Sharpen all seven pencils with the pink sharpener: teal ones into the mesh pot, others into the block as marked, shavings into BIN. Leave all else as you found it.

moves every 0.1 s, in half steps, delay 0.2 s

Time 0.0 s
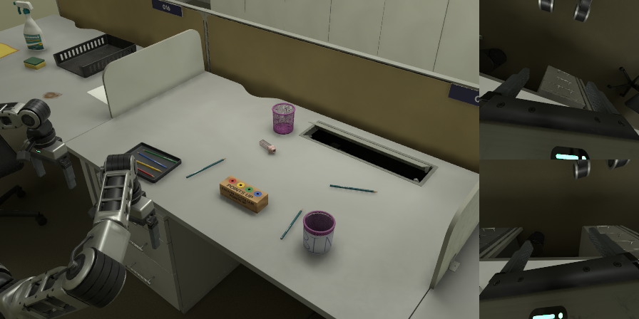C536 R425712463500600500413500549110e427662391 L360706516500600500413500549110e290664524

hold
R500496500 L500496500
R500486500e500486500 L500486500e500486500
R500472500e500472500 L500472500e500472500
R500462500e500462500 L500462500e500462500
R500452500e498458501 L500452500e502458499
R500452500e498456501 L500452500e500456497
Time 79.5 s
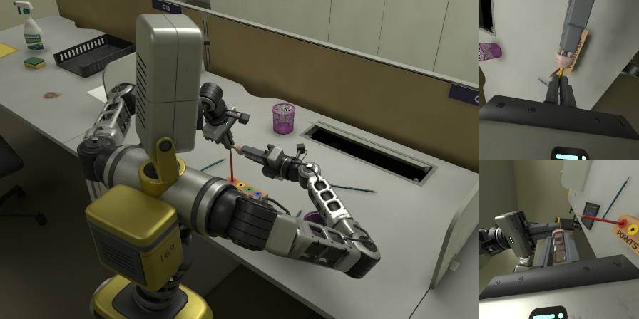C536 R493707546419500559529587540021e557712444 L482707554520594527445534424005e405671565

R500498500590502434500e482524498
R500500500589500432500
R500500500589500432500
R499500498590500434500
R499500498590500434500
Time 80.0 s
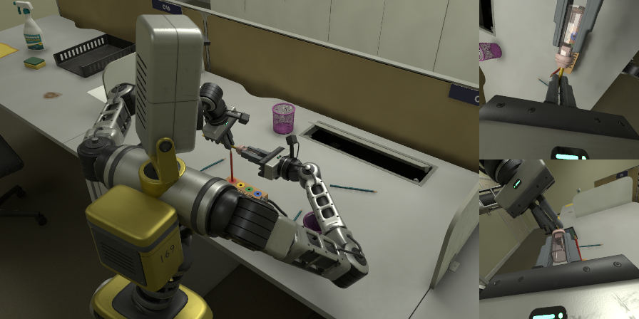C536 R493707546419500559559498581021e551719443 L482707554520594527445534424005e405671565

R500500500589500432500
R498500501589500432500
R497500502590500434500
R495502503587500436500
R493502505571500448500
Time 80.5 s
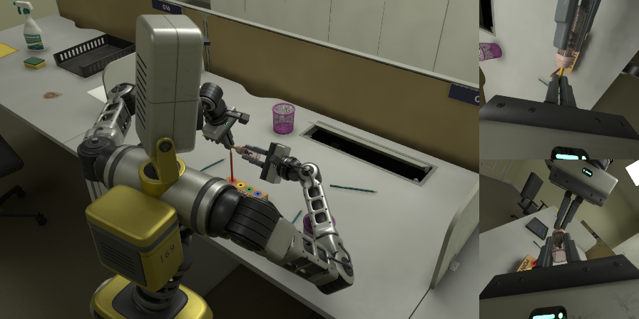C536 R493707545419500559527411537021e544726444 L482707554520594527445534424005e405671565

R493500505550502463500
R495500503527502479500
hold
hold
R497500502479500515500
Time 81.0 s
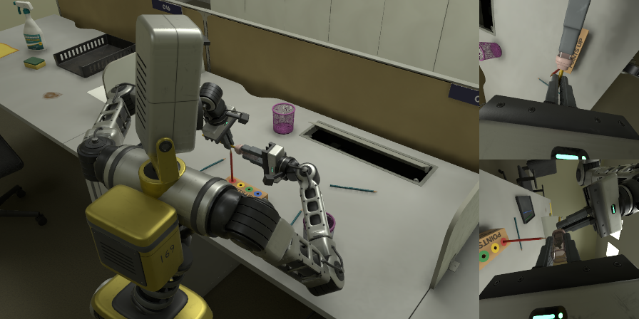C536 R492707546419500559492401489021e539730445 L481707554520594528445534424005e405671565

R497500502457500533500
R497498502436500548500
R497498502418500560500
R498498501408500567500
R498500501407500570500e529476499
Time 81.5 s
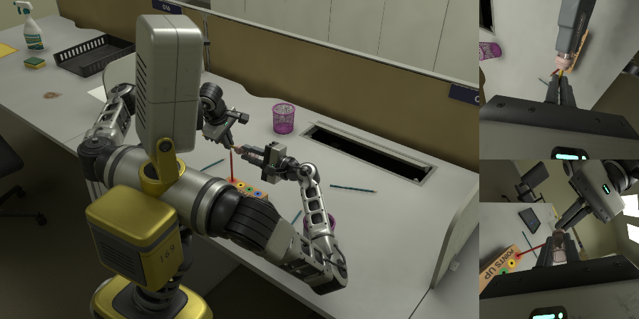C536 R492707546419500559518405525021e541728445 L481707554520594528445534424005e405671565

R498500504407502570500
R498500504406500568500
R500498503406500568500
R500500503406502568500
R498500501409502569500
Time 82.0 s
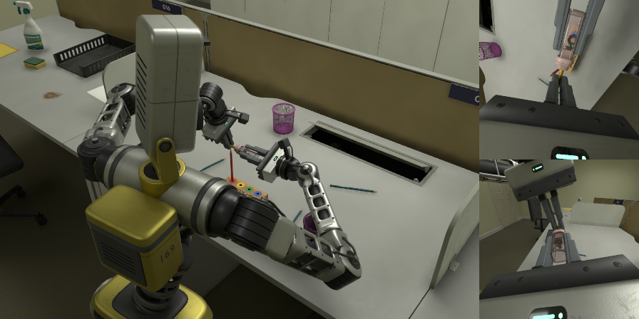C536 R492707546419500558558482580021e548722445 L481707554520594528445534424005e405671565

R500500503409500569500
R500500503406500568500
R500500503406500568500
R500500503406502568500
R498500504406502568500
